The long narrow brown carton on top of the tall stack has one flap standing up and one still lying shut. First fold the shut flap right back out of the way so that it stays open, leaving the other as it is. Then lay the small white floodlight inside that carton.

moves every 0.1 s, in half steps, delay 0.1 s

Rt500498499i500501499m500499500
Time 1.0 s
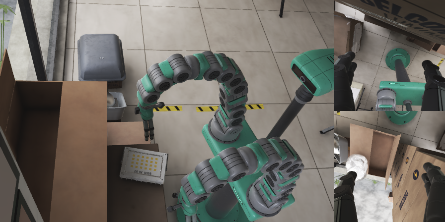C554 R519827467500600500540500408126t500425646i512574647m488574647e577751492 L562827369500600500460500592126t500575645i512426647m488426647e619751395

Rt500486492i500514493m500495500
Rt500481488i500520489m500480505
Rt500482488m500476505
Rm500476504
Ri500505497m500476501
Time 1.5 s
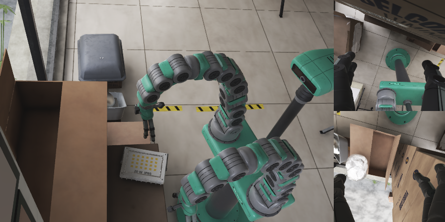C554 R519827467500600500540500408126t500407634i512591637m488555651e577751492 L562827369500600500460500592126t500575645i512426647m488426647e619751395

Ri500502499m500476500
Rm500476498
Rm500477496
Rm500477494
Rm500479493
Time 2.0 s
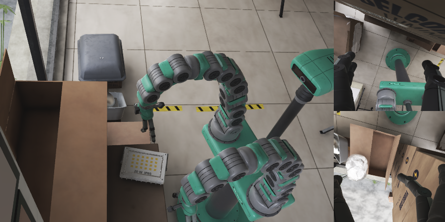C554 R519827467500600500540500408126t500404632i512594636m488520649e577751492 L562827369500600500460500592126t500575645i512426647m488426647e619751395

hold
hold
R500498500
R498492499496506499500
R494482498490512499500
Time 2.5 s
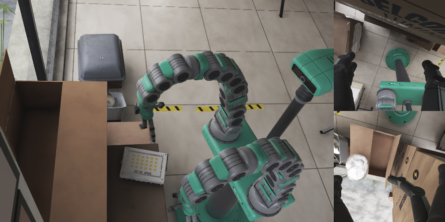C554 R519827467500600500540500408126t500404632i512594636m488503643e577751492 L562827369500600500460500592126t500575645i512426647m488426647e619751395

R490464499480522496500
R486446497472532495500
R480428496465544492500
R475414494459552490500
R472406495455554489500
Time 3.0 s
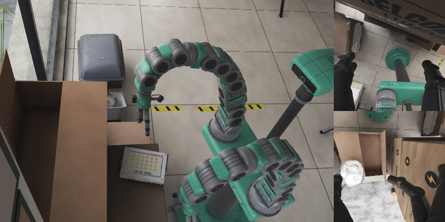C554 R516813466501597477513477403126t500404632i512594636m488503643e574749502 L562827369500600500460500592126t500575645i512426647m488426647e619751395

R475406494454554487500
R473404493454556485500
R471404492455556483500
R469400492456554481500
R469398492455554478500
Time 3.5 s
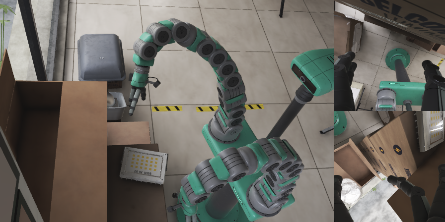C554 R508788463492582443464444425126t500404632i512594636m488503643e572748519 L562827369500600500460500592126t500575645i512426647m488426647e619751395

R465400490455554477500
R463396490455554477500
R454400487453552476500
R446404486452550473500
R431416485453548471500
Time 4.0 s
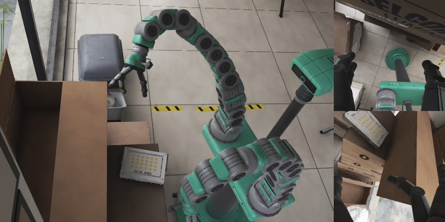C554 R498762461476558422427437475126t500404632i512594636m488503643e571748526 L562827369500600500460500592126t500575645i512426647m488426647e619751395

R417424485453548470500
R398444483451546469500
R386462481451544469500
R381480479453542470500
R377496478455540470500
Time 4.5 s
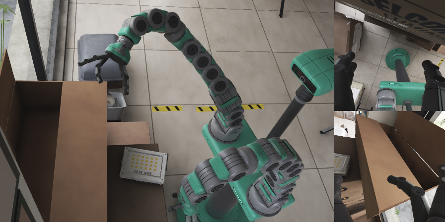C554 R474746457457535417413461529126t500404632i512594636m488503643e558755522 L562827369500600500460500592126t500575645i512426647m488426647e619751395

R377508478458536473500
R379522478461534477500
R393526481470526483500
R411532483479518489500
R437526487487510494500
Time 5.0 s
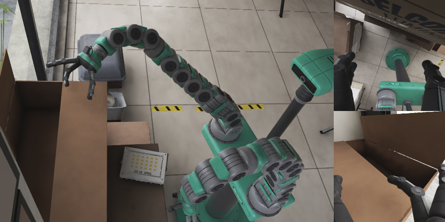C554 R445750452441521422419494559126t500404632i512594636m488503643e539770511 L562827369500600500460500592126t500575645i512426647m488426647e619751395

R463518490492504497500
R483510494
hold
R501498498
hold
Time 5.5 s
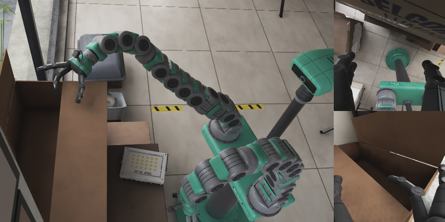C554 R438753450439519423421498562126t500404632i512594636m488503643e531777509 L562827369500600500460500592126t500575645i512426647m488426647e619751395

hold
R497506501503500499500
R497512501503500497500
R497520501506500494500e504488508
R500524500509500492500e511478510
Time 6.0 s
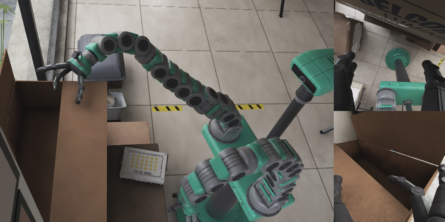C554 R438755450440521423421498561126t500404632i512594636m488503643e531778509 L562827369500600500460500592126t500575645i512426647m488426647e619751395

R501526503509500492500
R504524499507500492500
R512514502506500494500
R523506501504500493500
R533504503508500490500
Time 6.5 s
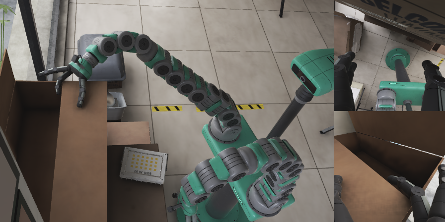C554 R439760451441530425421499562126t500404632i512594636m488503643e533774511 L562827369500600500460500592126t500575645i512426647m488426647e619751395

R541504503509500486500
R544506506512500483500m500498499
R545506505512500483500t500505504m500497498
R541506503512500483500t500501502m500495498
R535504501509500486500t500504503m500495497
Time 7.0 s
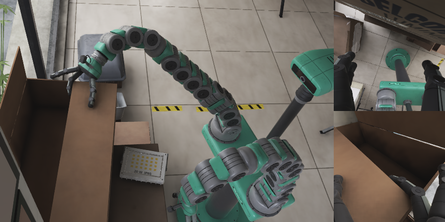C554 R450761452445543428422504562126t500406634i512594636m488504643e540766511 L562827369500600500460500592126t500575645i512426647m488426647e619751395

R523506501507500492500t500504503m500494497
R515500501503500497500m500498499
R508494501501500503500t500505503m500500501
R506484500499496508500t500505503m500502501
R508470501499492516500m500503502
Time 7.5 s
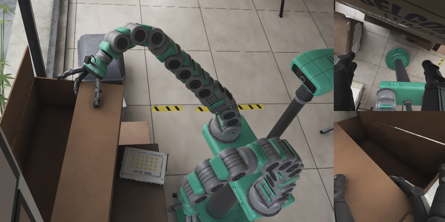C554 R455761452447547430422505562122t500409636i512594636m488502643e543763511 L562827369500600500460500592126t500575645i512426647m488426647e619751395

R508460501499490523500
R513450500501488530500t500502502m500502500
R515448501502488532500t500496498m500500499
R518448502504488533500t500493495m500498497
R521452501505490529500t500491494m500496497
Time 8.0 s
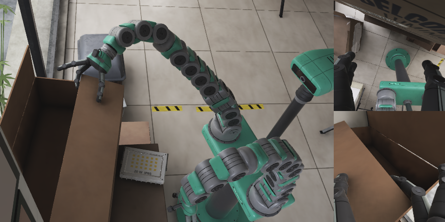C554 R457750452445535425417486555122t500410638i512594636m488505644e548759514 L562827369500600500460500592126t500575645i512426647m488426647e619751395

R521460501504494520500t500494495m500494496
R515470501502496513500m500494498
R508484501502498507500
Rm500499502
Rm500503504
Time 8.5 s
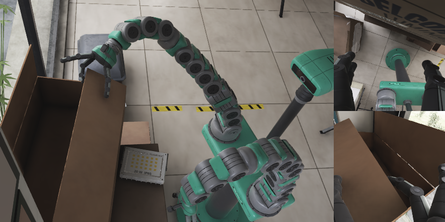C554 R461742452444530423418473550126t500403632i512594636m488499641e552756515 L562827369500600500460500592126t500575645i512426647m488426647e619751395

Rm500507506
R498502499500498500500m500504502
R497506501497492501500m500501499
R497512501492484504500
R504514501490476505500
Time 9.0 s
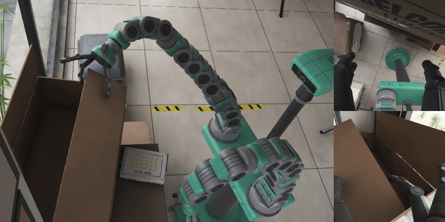C554 R461743452446529421416473548126t500403632i512594636m488503644e551757515 L562827369500600500460500592126t500575645i512426647m488426647e619751395

R510510501490472505500
R512502502492476504500
R510496501495486503500
R515484499503498505500
R522468499509510510500
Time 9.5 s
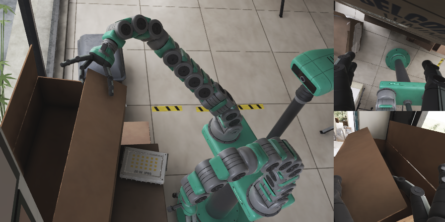C554 R464743452460521411410473534126t500403632i512594636m488502643e542767519 L562827369500600500460500592126t500575645i512426647m488426647e619751395

R530456498514518515500
R542448495517522518500m500500499
R557442494518524516500
R567444495516522514500
R577448496514520509500m500500499
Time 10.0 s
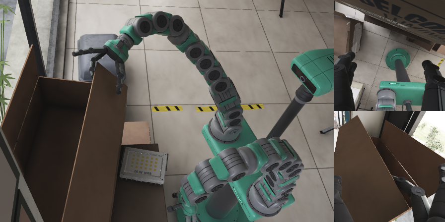C554 R473731451443526422421457543126t500403632i512594636m488502643e561751516 L562827369500600500460500592126t500575645i512426647m488426647e619751395

R586454495511516504500
R590470496510512495500
R598480497508510490500m500499500
R596502496508508484500m500499501
R599514495508508482500m500498501
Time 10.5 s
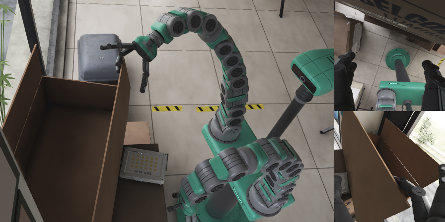C554 R496723450435533432426454549126t500403632i512594636m488504643e588738513 L562827369500600500460500592126t500575645i512426647m488426647e619751395

R592532495511508480500m500497501
R590544494511508480500m500496500
R577562496510508478500m500495498
R569566496509510480500m500496497
R552574496511510480500m500498496
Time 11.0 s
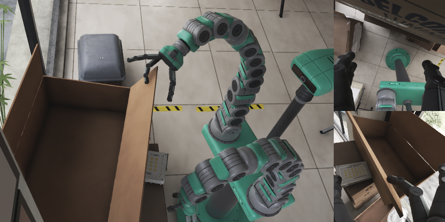C554 R518735449436548440423463552126t500403632i512594636m488500644e612733510 L562827369500600500460500592126t500575645i512426647m488426647e619751395

R543566498508510482500m500501497
R526562498507508485500m500505498
R519546500506506489500m500508501
R511532499m500510504
R506516500501502496500m500507505
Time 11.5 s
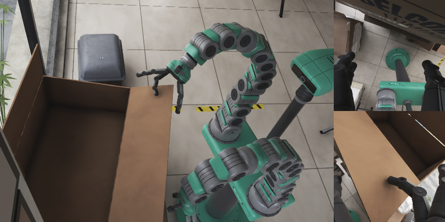C554 R527750449438559448423469556126t500403632i512594636m488504641e624735506 L562827369500600500460500592126t500575645i512426647m488426647e619751395

R504496499m500499503
R504478499501500498500m500491501
R504468499m500492500
R504466499m500496499
R504476499t500501501
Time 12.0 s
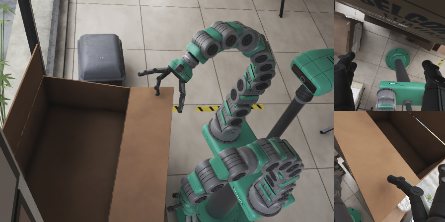C554 R528747449439560448423470556126t500403632i512594636m488502645e623734505 L562827369500600500460500592126t500575645i512426647m488426647e619751395

Rm500501499
Rt500501500m500501499
hold
Rt500514510i500494504m500511504
Rt500510508i500490506m500515503
Rm500520506
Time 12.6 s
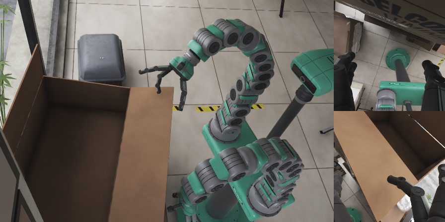C554 R528745449439560448423470556126t500406634i512594636m488504644e622733505 L562827369500600500460500592126t500575645i512426647m488426647e619751395

Rm500523505
Rm500523504
Rm500524502
Rm500524500
Rm500524498
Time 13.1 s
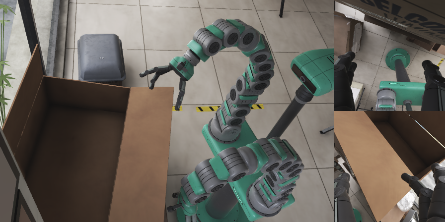C554 R528745449439560448423470556126t500414640i512585641m488536651e622733505 L562827369500600500460500592126t500575645i512426647m488426647e619751395

Rm500524496
Rm500524494
Rm500519495
Rm500514496
Rm500510497
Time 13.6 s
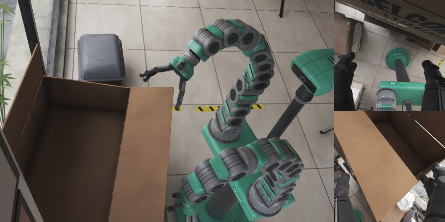C554 R528745449439560448423470556126t500414640i512585641m488570646e622733505 L562827369500600500460500592126t500575645i512426647m488426647e619751395

R501500498m500508497 L501500498
R509496492503502497500m500508497 L503500491500498500500
R519492481509504492500 L508500477500496500500
R537488464513508487500m500503499 L516500459500494500500
R553488450516514484500 L522500442500492500500
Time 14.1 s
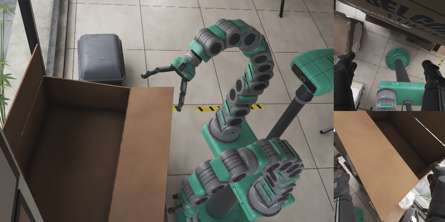C554 R530744447440563451423470556126t500414640i512585641m488584642e622733503 L562827367500600500459500591126t500575645i512426647m488426647e619751394

R573494440513522485500 L527500427500488500500
R590500433510532491500 L531502415500486500500
R599512432503540492500 L534502410500486500500
R596524433493544496500 L534502410500486500500
R579548434487548494500 L532500416498488499500
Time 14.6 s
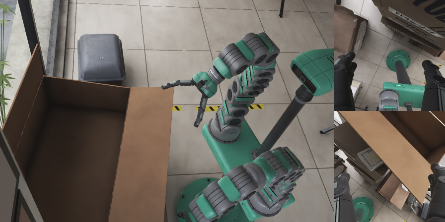C554 R549743432437572471434472570126t500414640i512585641m488585642e627735485 L569827348500600500450500587126t500575645i512426647m488426647e622752382

R559568431486550491500 L528500423498488499500
R522588434486546485500 L520500441498490499500
R498596436484540484500 L513500462500494500500
R475600443484536486500 L508500484
R463598446483534488500
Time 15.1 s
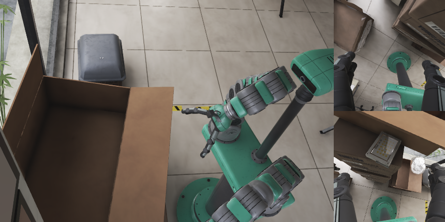C554 R561762416435575489467486593126t500414640i512585641m488585642e636744467 L576827331500600500442500582126t500575645i512426647m488426647e624754371

R454596449485538493500
R452596448487544500500 L498500499
R448588455492542506500
R446574465493534508500
R454552480496520507500
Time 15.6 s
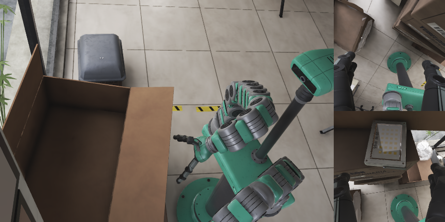C554 R550787403436577503501497600126t500414640i512585641m488585642e622757452 L576827330500600500442500582126t500575645i512426647m488426647e624754371

R466532495497508503500
R480510502
hold
hold
hold
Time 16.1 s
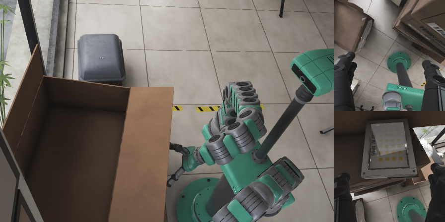C554 R542794401434575507510500599126t500414640i512585641m488585642e617762448 L576827330500600500442500582126t500575645i512426647m488426647e624754371

R489504501
R474506502499500497500e470500501
R456512504500502494500e451498501
R446514505499500491500e443496500
R444522502499500491500e446498497
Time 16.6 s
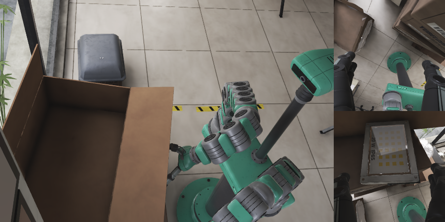C554 R537795402436576507511500599126t500414640i512585641m488585642e612762448 L576827330500600500442500582126t500575645i512426647m488426647e624754371

R453516503500500494500e459498497
R463516502499500496500e470500496
R474510502499500497500e480500497
R484508503501500498500e490500499
hold
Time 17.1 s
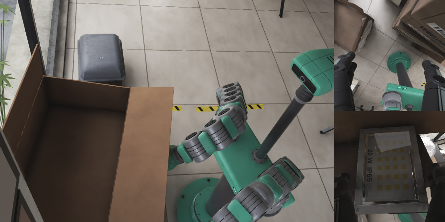C554 R526799402440580506511500599126t500414640i512585641m488585642e601762448 L576827330500600500442500582126t500575645i512426647m488426647e624754371

hold
hold
Rt500513505i500487505m500487505
Rt500519505i500481505m500481505
Rt500521504i500479504m500479504
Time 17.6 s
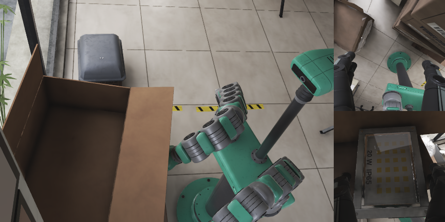C554 R525800402441580507511500599126t500420643i512579644m488579644e601762447 L576827330500600500442500582126t500575645i512426647m488426647e624754371

Ri500485502m500497502
Rt500501502i500491501
Rt500510505i500490503m500488503
Rt500525507i500480504m500470504
Rt500540505i500472504m500463503
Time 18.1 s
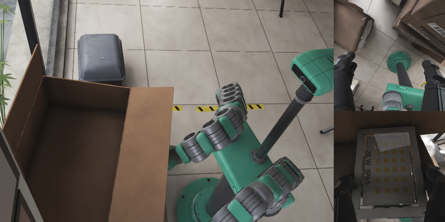C554 R525800402441580507511500599122t500428645i512566646m488569647e601762447 L576827330500600500442500582126t500575645i512426647m488426647e624754371

Ri500470503m500470503
hold
Ri500469503
Rm500470504
hold
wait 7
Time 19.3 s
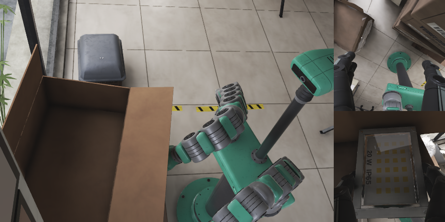C554 R525800402441580506511500599118t500431646i512567646m488567646e601762447 L576827330500600500442500582126t500575645i512426647m488426647e624754371

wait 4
R501498498
R504492499
R511486499
R526482498e522486499
R537482496
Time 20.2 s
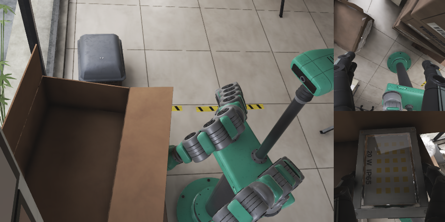C554 R526799402441580506511500599118t500431646i512567646m488567646e601762447 L576827330500600500442500582126t500575645i512426647m488426647e624754370

R539486496t500536504i500468503m500469504
R528490499
R517492499
R507492498
hold
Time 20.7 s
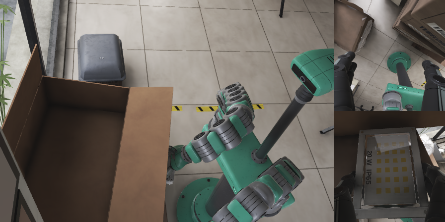C554 R534796402441580507511500599118t500431646i512566646m488567646e607759447 L576827330500600500442500582126t500575645i512426647m488426647e624754370

hold
R512494502501500504500
R527488503502500507500
R552474503503500511500
R572462505503500516500
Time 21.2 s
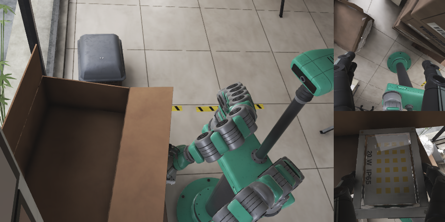C554 R536795402439579507511499599118t500431646i512566646m488567646e610759447 L576827330500600500442500582126t500575645i512426647m488426647e624754370

R590448509504500520500
R595442511503500522500
R595432511503498522500
R589428513501498522500
R580422514501496522500
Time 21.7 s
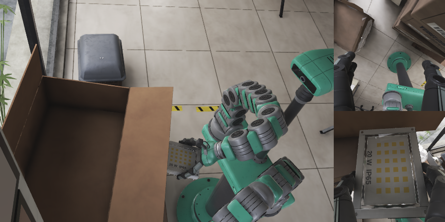C554 R557782404427567508510499599118t500431646i512566646m488567646e636757450 L576827330500600500442500582126t500575645i512426647m488426647e624754370

R569418515501496522500
R552412515501494522500
R531410515502492520500t500535504i500467503m500468504
R503406516502488518500
R476408515501486515500
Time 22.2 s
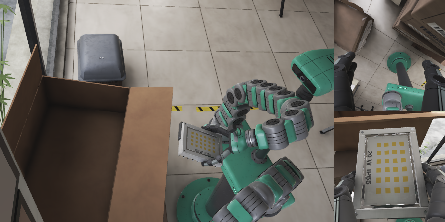C554 R573760408415553505505500600118t500431646i512566646m488567646e651755455 L576827330500600500442500582126t500575645i512426647m488426647e624754370

R446420516503484511500
R428428514501482509500
R413438513500482506500
R404444514501482504500
R397452512501480504500
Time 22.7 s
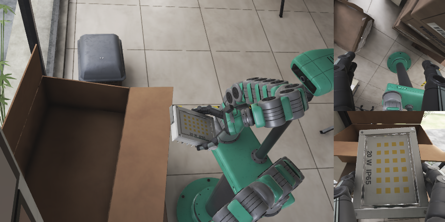C554 R559740411411546493491498600118t500431646i512566646m488567646e641747462 L576827330500600500442500582126t500575645i512426647m488426647e624754371

R394458513499478504500
R390468514497478503500
R388474513497478503500
R388480513497480503500
R389488511495478503500
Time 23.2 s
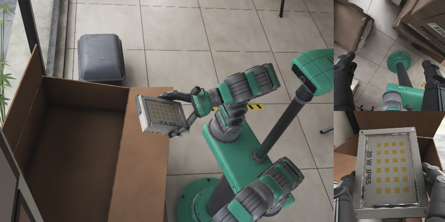C554 R531731414414544477473498596118t500431646i512566646m488567646e619741469 L576827330500600500442500582126t500575645i512426647m488426647e624754371

R386496512496478501500
R387500511495478503500
R385512510495478503500
R387520511495476503500
R391526512497476503500
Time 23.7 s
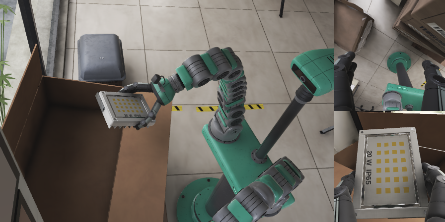C554 R502731417420544460456501590118t500431646i512566646m488567646e593742477 L576827330500600500442500582126t500575645i512426647m488426647e624754371

R394540509497476503500
R400552509499476504500
R410564510501476503500t500534504m500467504
R424576506504478501500
R437580504506478500500
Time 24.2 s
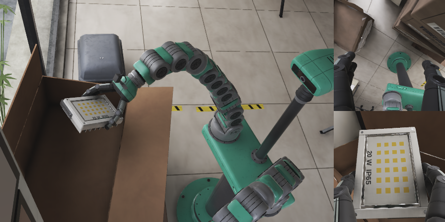C554 R475742419430543443437501578118t500431646i512566646m488567646e569749485 L576827330500600500442500582126t500575645i512426647m488426647e624754371

R456584500509478497500
R470592496511478493500
R485592493513476492500
R496592492516474489500
R509586492522474486500
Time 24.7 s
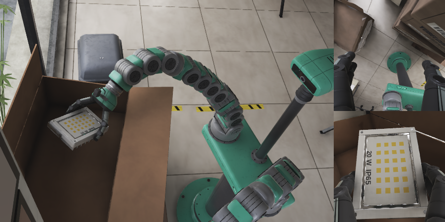C554 R465765419444550434423498564118t500431646i512566647m488567646e556758489 L576827330500600500442500582126t500575645i512426647m488426647e624754371

R518582498522476484500
R522572503522478484500
R523562506522480484500
R523552508520484485500
R520544509516488489500
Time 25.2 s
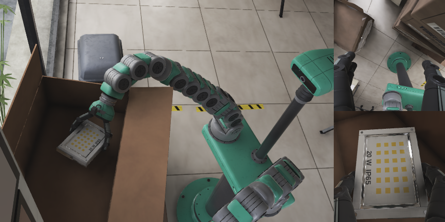C554 R469786419465568436411498546118t500431646i512566647m488567646e545766486 L576827330500600500442500582126t500575645i512426647m488426647e624754371

R518536510514492490500
R514530509513492492500
R513524506510494495500
R509520505508496496500
R507514504503498497500
